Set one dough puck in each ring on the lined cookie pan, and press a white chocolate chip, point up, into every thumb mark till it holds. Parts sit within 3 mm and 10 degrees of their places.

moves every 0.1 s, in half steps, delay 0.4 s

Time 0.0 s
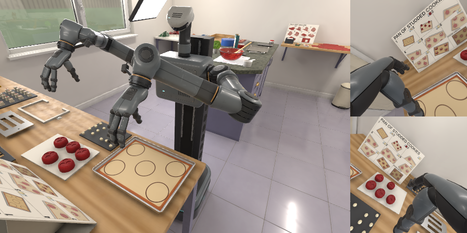C531 R386572435500600500452500412096t517487622i529606624m506607625r482607621e400551544 L467581365500600499547501588096t517513622i529394623m506393625r482393621e561572388

hold
R500496500 L500496500
R500488500e500490500 L500490500e500490500
R500478500e500478500 L500478500e500478500
R501468502e500468500 L501468502e500466500
R501460502e500460500 L501458502e500460500
R500450500e502454499 L501450502e498456501
R500452500e502454499 L500452500e497456500
R500454500e500456500 L500456500e500458500
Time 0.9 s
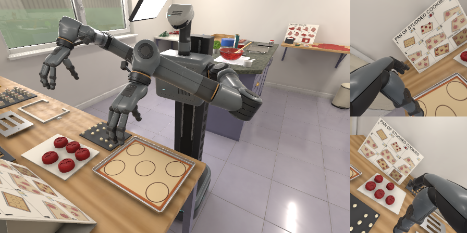C531 R385569435500600500452500412096t517487622i529606624m506607625r482607621e400549544 L466577365500600499547500588096t517513622i529394623m506393625r482393621e560569388

R500458500e500458500 L500456500e500456500
R500458500e500460500 L500458500e500458500
R501462502e500462500 L500460500e500462500
R501460502e500460500 L500460500e500462500
R500462500e500460500 L500462500e500460500
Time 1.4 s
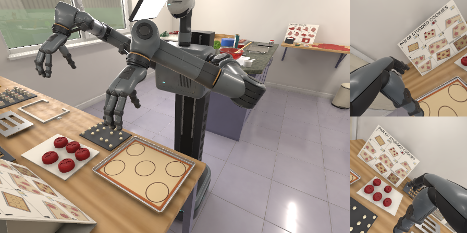C531 R385556435499600500452500412096t517487622i529606624m506607625r482607621e400537544 L467565365500600499547500588096t517513622i529394623m506393625r482393621e560558388

R502462499e500460500 L500462500e502462499
R502460499e500460500 L500460500e500460500
R500460500e500460500 L500460500e500460500
R500460500e500460500 L501460502e500460500
R500458500e500460500 L501460502e500460500
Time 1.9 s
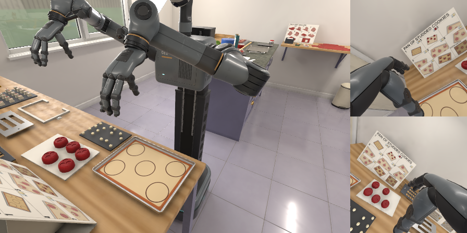C531 R385545435499600500452500412096t517487622i529606624m506607625r482607621e400526544 L467554365500600499547500588096t517513622i529394623m506393625r482393621e560547388

R500458500e500460500 L500458500e500460500
R501462502e500462500 L500460500e500460500
R500464500e498462501 L500464500e500462500
R500460500e500458500 L500460500e500460500
R500456500e500458500 L500456500e500458500
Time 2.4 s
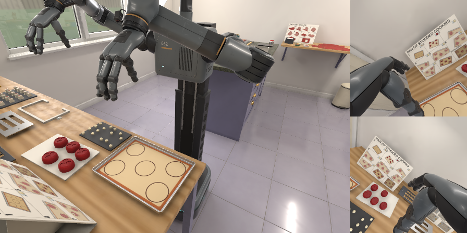C531 R385534435499600500452500412096t517487622i529606624m506607625r482607621e400515543 L467543365500600499547500588096t517513622i529394623m506393625r482393621e560536388

R501460502e500460500 L501460502e500460500
R501466502e498464501 L501468502e503462500
R500478500e497472502 L502476499e504470499
R500488500 Le501486502
L500498500
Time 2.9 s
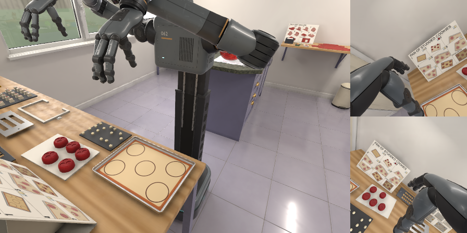C531 R385523435499600500452500412096t517487622i529606624m506607625r482607621e400504544 L466532365500600499547500588096t517513622i529394623m506393625r482393621e560525388

hold
hold
R500498500
hold
B498500505
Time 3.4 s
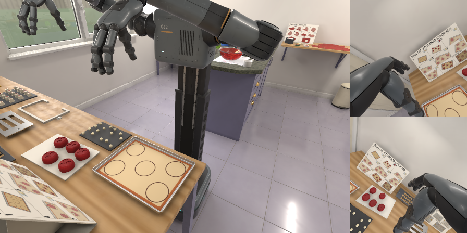C531 R386520435500600500452500412096t517487622i529606623m506607625r482607621e399499544 L467528365500600499547500588096t517513622i529394623m506393625r482393621e561519388

B495500518
L503498500 B490500536
R507498500 L507498500 B485499553
B481499564
R510494501 B480499568
B481499567
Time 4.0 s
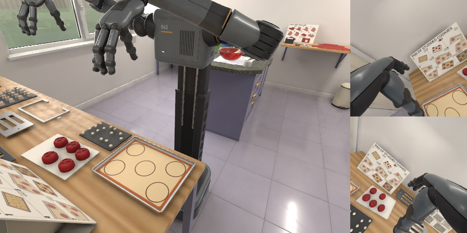C531 R387520434500600500454500411096t517487622i529606623m506607625r482607621e399499543 L469528365501600499546500589096t517513622i529394623m506393625r482393621e563519390

L498498501 B482499561
B485499550
B490499534
R496502499 L496500499 B495500516
R496502499 L493502498
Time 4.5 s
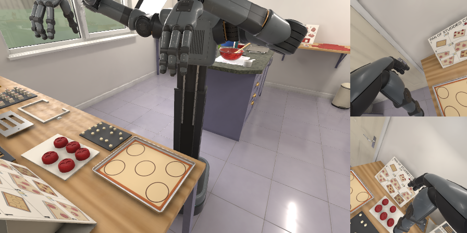C531 R411519414499600500475500403096t517487622i529606624m506607625r482607621e398498523 L507528366500600499524501597096t517513622i529394623m506393625r482393621e592519411

L493502498
hold
hold
hold
hold
